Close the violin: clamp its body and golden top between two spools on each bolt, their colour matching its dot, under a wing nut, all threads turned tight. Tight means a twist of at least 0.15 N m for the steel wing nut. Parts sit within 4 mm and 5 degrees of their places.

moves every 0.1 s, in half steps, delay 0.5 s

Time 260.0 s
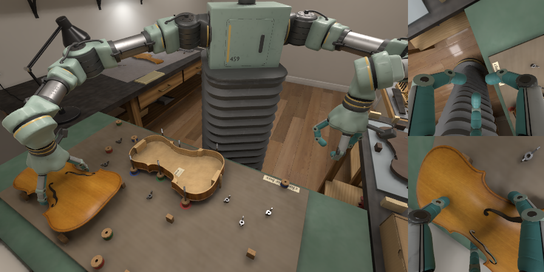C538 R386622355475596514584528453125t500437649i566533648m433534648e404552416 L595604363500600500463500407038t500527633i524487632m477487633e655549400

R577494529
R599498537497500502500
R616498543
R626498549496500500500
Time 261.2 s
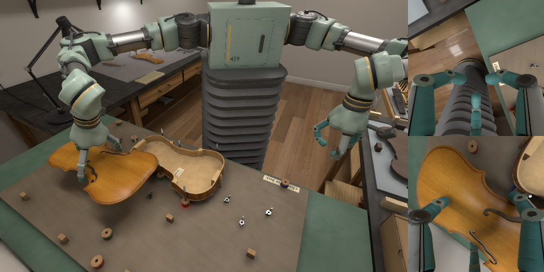C538 R416611365473596511583529453125t500437649i566533648m432533648e401548422 L595604363500600500463500407038t500527633i524487632m477487633e655549400

R622498546498500501500
R609498543498500501500
R588498534
R567498528498500501500
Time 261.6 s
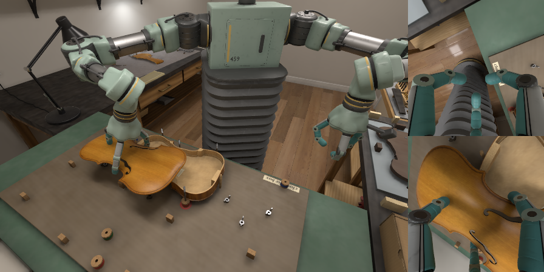C538 R438611373472595509583529452125t500437649i566533648m433533648e404550416 L595604363500600500463500407038t500527633i524487632m477487633e655549400

R543498519
R526498513
R513498506499500498500
hold
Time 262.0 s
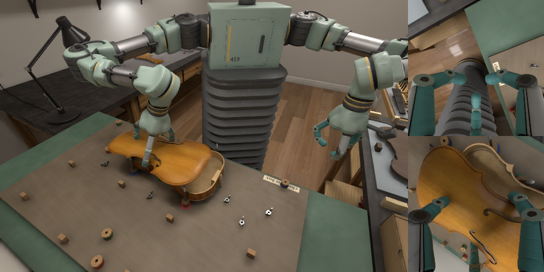C538 R457612379471595507583529452125t500437649i566533648m433533648e411552405 L595604363500600500463500407038t500527633i524487632m477487633e655549400

hold
hold
hold
hold
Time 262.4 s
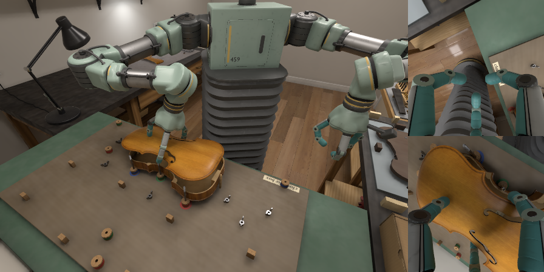C538 R466612383470595507582529452125t500437649i566533648m433533648e416554399 L596604363500600500463500407038t500527633i524487632m477487633e655549400

hold
R501498502501500502500
R503502501502502503500
R504506500e513498487
R504510500502502503500e509494488
R503512501501502502500
R501514502
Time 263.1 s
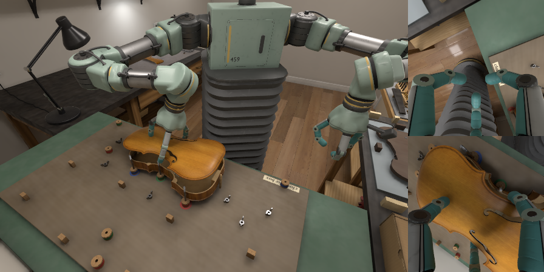C538 R467612383471595507583529452125t500437649i566533648m433533648e417554399 L596604363500600500463500407038t500527633i524487632m477487633e655549400

R502512503
R502512503
R502508508
R503504510
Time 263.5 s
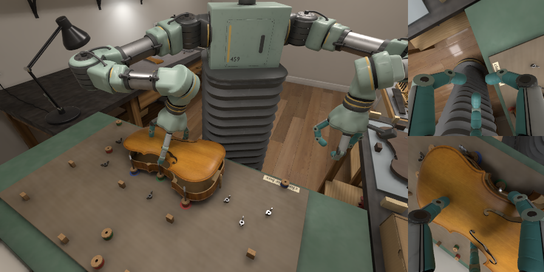C538 R467613383469595508582530451125t500437649i566533648m433533648e418554398 L596603363500600500463500407038t500527633i524487632m477487633e655549400

R502502508503500498500
R503502505507500496500
R501504502510500494500
R501506502512500493500
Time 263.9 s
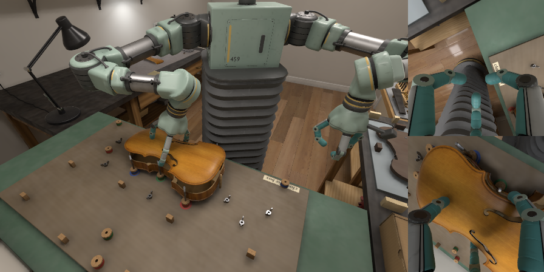C538 R467615383469595508581531451125t500437649i566533648m433533648e418554397 L596604363500600500463500407038t500527633i524487632m477487633e655549400

R498506501
R499506503507500496500
R498508501
R500510500
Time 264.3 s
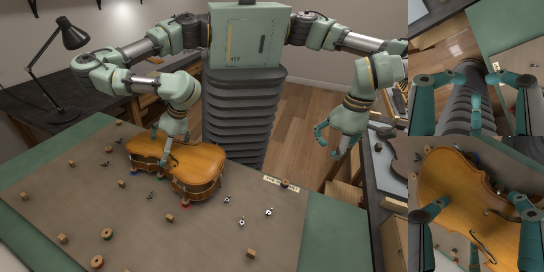C538 R467616383470595510582531451125t500437649i566533648m432533648e418555397 L596604363500600500463500407038t500527633i524487632m477487633e655549400

R500512500
R500514500
R501514502
R501514502
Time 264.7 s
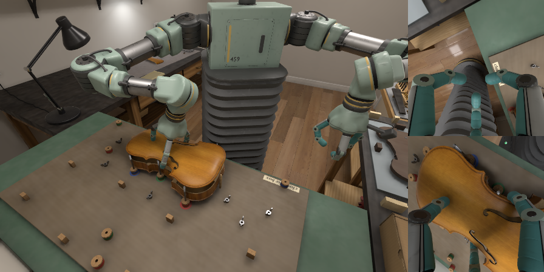C538 R467618383473595515583531453125t500437649i566532648m432533648e418556398 L595604363500600500463500407038t500527633i524487632m477487633e655549400

R501512502
R501512502
R501512502
R501514502
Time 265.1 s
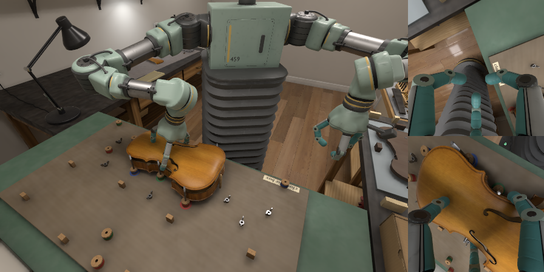C538 R467620383473595516583531453125t500437649i566532648m432533648e418558399 L596604363500600500463500407038t500527633i524487632m477487633e655549400

R499512503
R499508503
hold
hold
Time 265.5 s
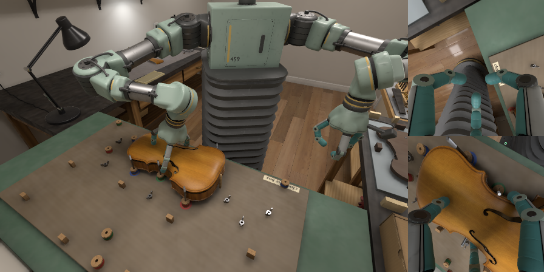C538 R467622383473595516583531453125t500437649i566532648m432533648e418559399 L596604363500600500463500407038t500527633i524487632m477487633e655549400

hold
Rt500499500i488497503m513496503
Rt500497500i493500502m508499503
Rt500489500i499503501m502503501
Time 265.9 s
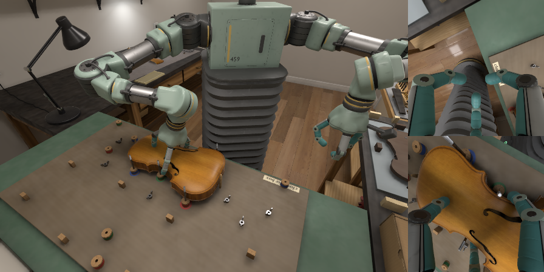C538 R467625383473595516583531453125t500437649i566532648m432533648e418560399 L596604363500600500463500407038t500527633i524487632m477487633e655549400

Rt500486498i504506499m497506499
Rt500485498i504506499m497506499
Rt500490498i503505499m498505499
Ri501505499m500504499
hold
Ri499502500m501502500
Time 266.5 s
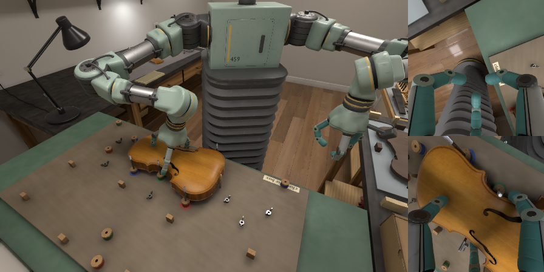C538 R467625383473595516583531453132t500431649i568534648m431534648e418561399 L596604363500600500463500407038t500527633i524487632m477487633e655549400

R501492502
R501484502
R501464502496500493500t500509500m501499500
R499442503489500481500t500512500
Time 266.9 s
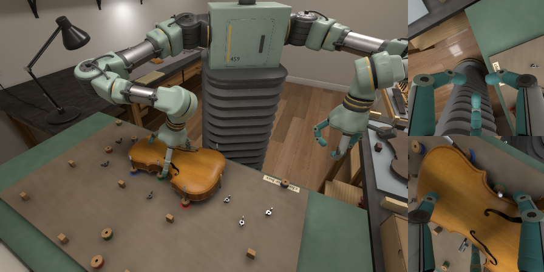C538 R467625383473595516583531453142t500418647i572540646m429540646e418561399 L596604363500600500463500407038t500527633i524487632m477487633e655549400

R498422504482500469500t500511499m501499500
R496412505478500462500t500509499
R494418506479500464500t500506500
R496434505483500471500t500505500
R498456504488500479500t500504500
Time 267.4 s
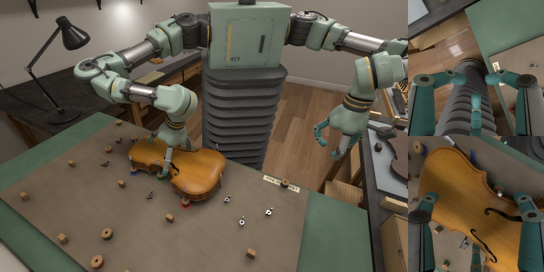C538 R467623383474595515583530453142t500420647i571542646m429541646e418560399 L596604363500600500463500407038t500527633i524487632m477487633e655549400

R501476502t500504500
hold
Rt500502500
R501496502t500502500
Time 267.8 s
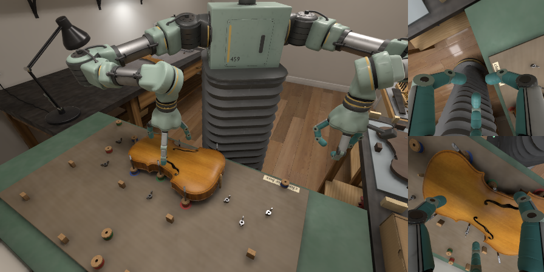C538 R467611383491599505586511451137t500433646i571542647m430540646e409555409 L595604363500600500463500407038t500527633i524487632m477487633e655549400

hold
Rt500500501
Rt500493501i495496502m506497502
Rt500490500i499499500m501499500
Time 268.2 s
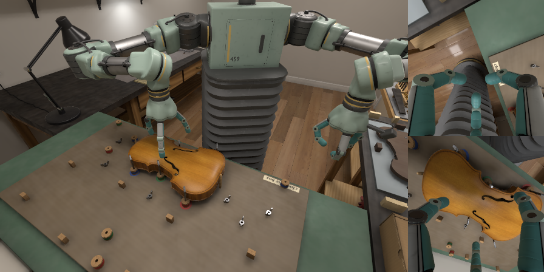C538 R467606383500600500587500451134t500438646i571542647m430540646e405553415 L595604363500600500463500407038t500527633i524487632m477487633e655549400

Rt500500499i493495500m508495500
Rt500506499i492495499m509495499
R500498500t500507500i491495500m510495500
R500498496t500504500i491495499m510495499
R495498487500498500500t500502500i491495499m510494500
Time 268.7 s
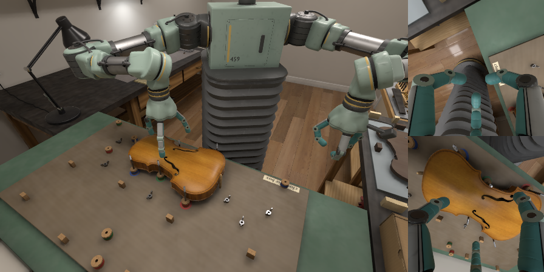C538 R467606383500600500587500451132t500436647i569540647m432539647e405553415 L595604363500600500463500407038t500527633i524487632m477487633e655549400

R491498477500496500500t500502500i491495500m510494500
R483498464500492500500t500504500i490494500m511493500
R476498451500490500500t500505500i489494500m511494500
R468498438500488500500t500507500i490494500m510494499
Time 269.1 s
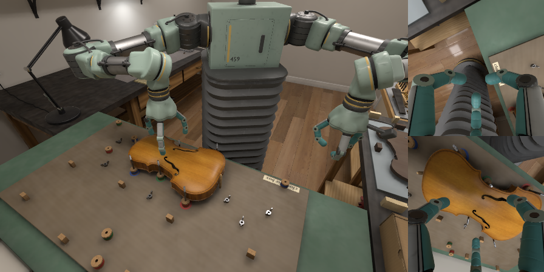C538 R467606383500600500587500450116t500439646i560535647m442534647e405553415 L595604363500600500463500407038t500527633i524487632m477487633e655549400

R462498427498486501500t500507500i490494498m511494494
R457496419498484501500t500507500i489494494m510494491
R454496414498482501500t500507500i490494491m512493487
R453496409498478501500t500511495i488493488m510494491
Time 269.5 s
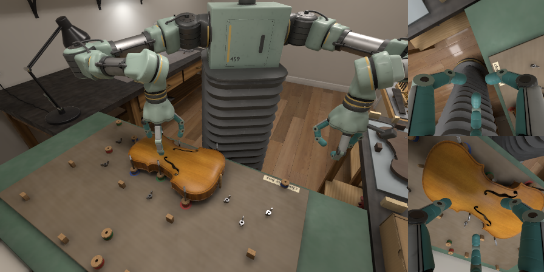C538 R465606379500600500588500453096t500442647i549528647m454527646e405553415 L595604363500600500463500407038t500527633i524487632m477487633e655549400

R452496407498476501500t500512492i490494491m504498495
R452498407498474501500t500512489i496498494m503498498
R453498409498474501500t500512490i497499498
R453496409498474501500t500508497i497498499m503498499
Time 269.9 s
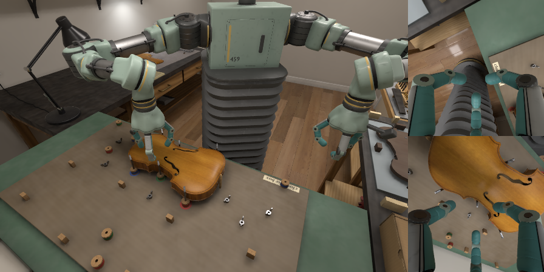C538 R459606367500600500592500460070t500451647i536521643m467519640e406552413 L595604363500600500463500407038t500527633i524487632m477487633e655549400

R453496409498474501500t500501503i494496498m505497498
R453502409498476501500t500495504i499499500m500500501
R453512409498478501500t500499497m499501501
R455532413500480500500t500503495
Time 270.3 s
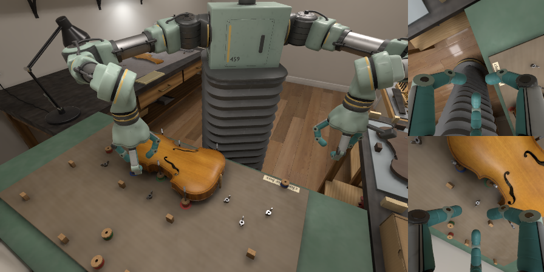C538 R452606352500600500596500472047t500465637i526515633m474515633e408551409 L595604363500600500463500407038t500527633i524487632m477487633e655549400

R457552416498482501500t500505495
R462574427498486501500t500500499i498499500m502499499
R466586439498488501500t500502500i501501501m499500500
R474584452498492501500t500501500
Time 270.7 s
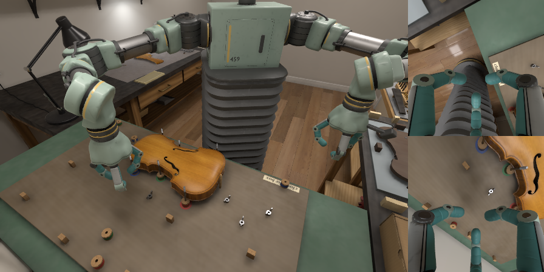C538 R444607337500600500599500485040t500467638i522513632m477513632e413549402 L595604363500600500463500407038t500527633i524487632m477487633e655549400

R481572465498494501500m499500500
R488550479
R494530490
R498514497498498501500
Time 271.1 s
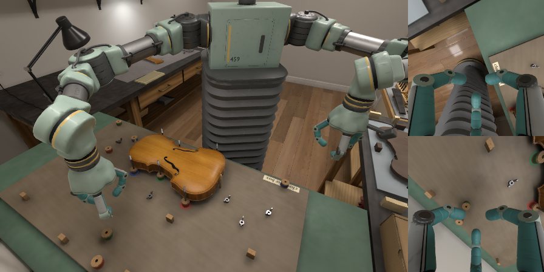C538 R437615324500600500600500495040t500470633i523513632m476514633e421552394 L595604363500600500463500407038t500527633i524487632m477487633e655549400

R500506500
hold
hold
hold
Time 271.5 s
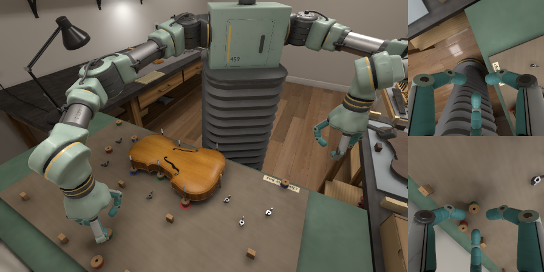C538 R434626318500600500600500498040t500472633i524514633m476514633e428557389 L595604363500600500463500407038t500527633i524487632m477487633e655549400

R502506503
R502520503
R502540503
R499556503
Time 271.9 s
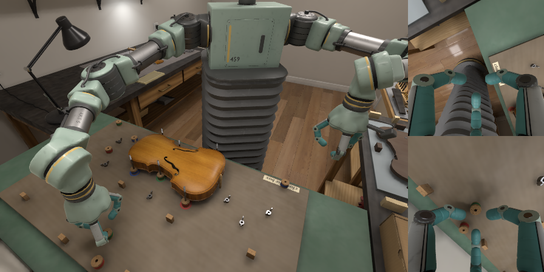C538 R434628318500600500600500499040t500472633i524514633m476514633e429559388 L595604363500600500463500407038t500527633i524487632m477487633e655549400

R500556504
R502546503t500505500i496498500m504498500
R500526504t500512500i489494500m510494500
R502512503t500512500m510494500
Rt500501499i497498498m502499499
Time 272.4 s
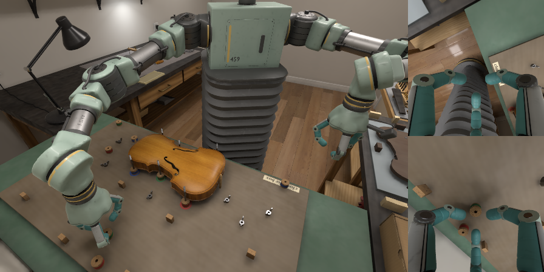C538 R434631317500600500600500499040t500472633i524514633m476514633e430560388 L595604363500600500463500407038t500527633i524487632m477487633e655549400

Rt500496500i499499499m501500500
Rt500499498i496497497m504498497
Rt500504498i492495496m508496496
Rt500507496i490494494m510495494
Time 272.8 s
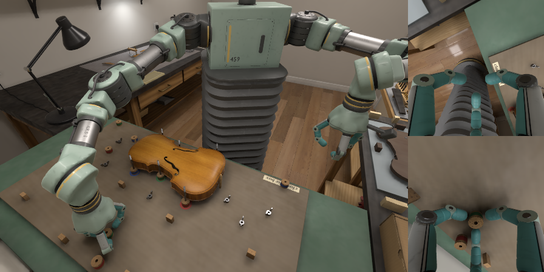C538 R434639317500600500600500499033t500476633i521513633m479512633e433564387 L595604363500600500463500407038t500527633i524487632m477487633e655549400

R502494503i491496495
R502484503t500505497
R500470504
R500442504
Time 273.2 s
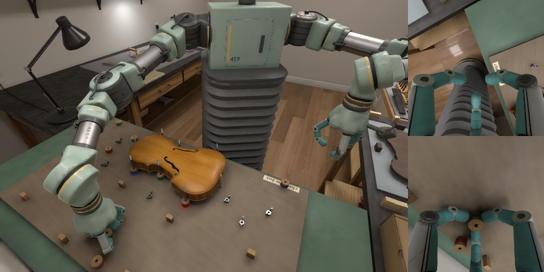C538 R434640318500600500600500499024t500478632i516509632m483510632e433565387 L595604363500600500463500407038t500527633i524487632m477487633e655549400

R502416503
R501392502
R502382503
R502380503
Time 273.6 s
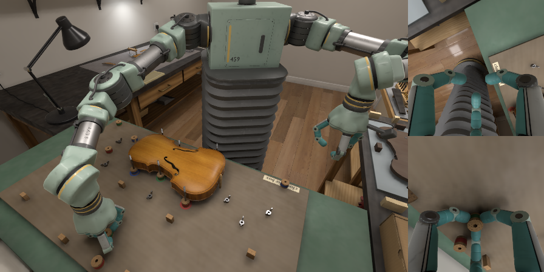C538 R434640317500600500600500499020t500480631i515508631m485509631e433565387 L595604363500600500463500407038t500527633i524487632m477487633e655549400

R502386503
R502408503
R500432504
R502460503
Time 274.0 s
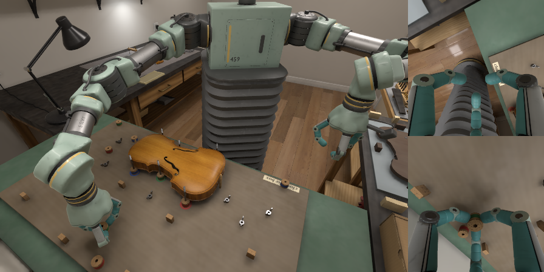C538 R434629317500600500600500499020t500480631i515508632m485509631e429559388 L595604363500600500463500407038t500527633i524487632m477487633e655549400

hold
hold
hold
hold
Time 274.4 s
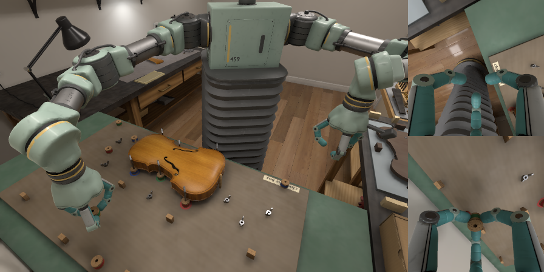C538 R434612317500600499600500499020t500480631i515508632m485509631e426550389 L595604363500600500463500407038t500527633i524487632m477487633e655549400

B500500497
B499498487
B499496474
R496498505500500500500 B498494460
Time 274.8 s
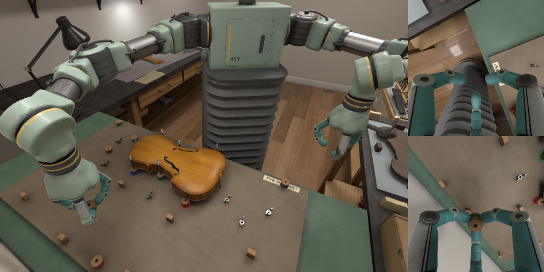C538 R434607317500600500600500499020t500480631i515508632m485509631e426547389 L595604363500600500463500407038t500527633i524487632m477487633e655549400

B498493447
B497491437
B496490430
B496490425
B496490423
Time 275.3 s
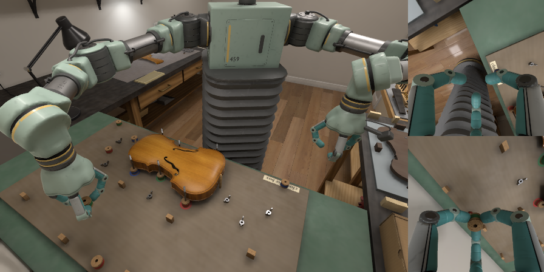C538 R428607321500600500600500495020t500480631i515508632m485509631e422547393 L591604361500600500459500409038t500527633i524487632m477487633e652549396

B496490424
R505496501 B496490428
B497491434
B497492443
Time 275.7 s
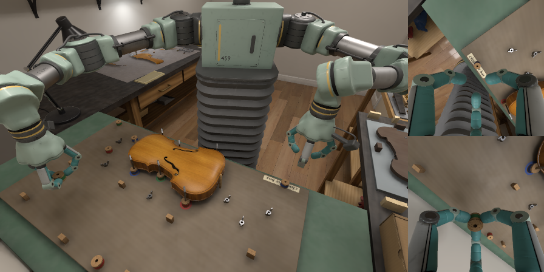C538 R399607344500600500598500478020t500480631i515508631m485509631e407547415 L567604355500600500444500417038t500527633i524487632m477487633e633549379

B498493454
B498495467
B499497481
hold
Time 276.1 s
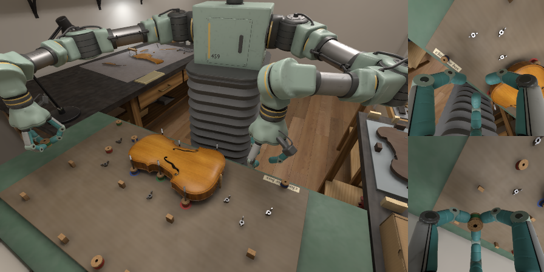C538 R370607379500600500590500457020t500480631i515508631m485509631e393547447 L536604353500600500427500432038t500527633i524487632m477487633e606549362

hold
Rt500504498i491497494m508495495
hold
hold
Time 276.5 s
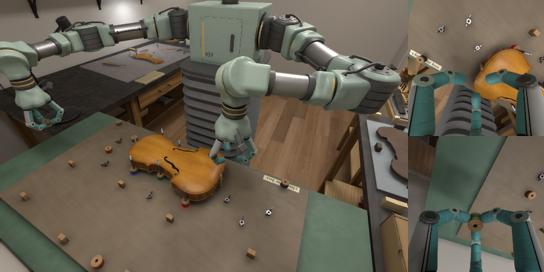C538 R355607405500600500583500445020t500480631i515508631m485509631e388547468 L516603356500600500418500442038t500527633i524487632m477487633e587549354

hold
hold
hold
hold
